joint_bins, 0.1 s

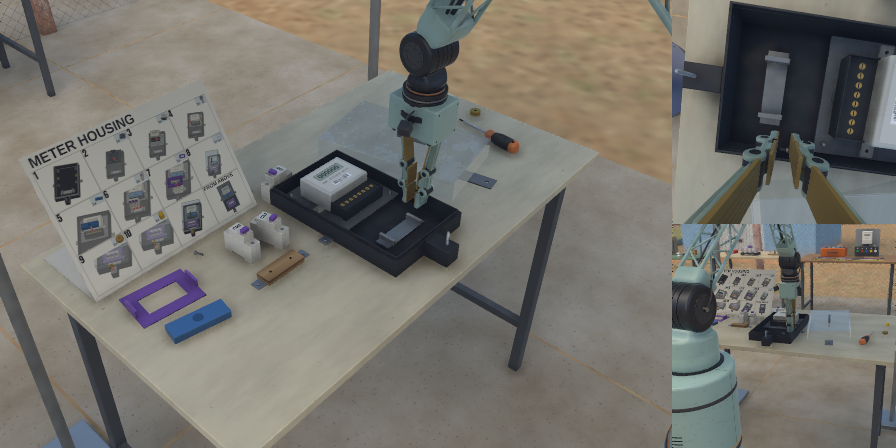R joints 7 46 105 0 28 83, 793 -87 52, 1 0 -100, 100 0 1, 19. Torso joints 158. Camera 82 963 966, 52 -58 -62, -74 -67 0

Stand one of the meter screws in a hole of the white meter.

128 126 128 128 129 114 0 128
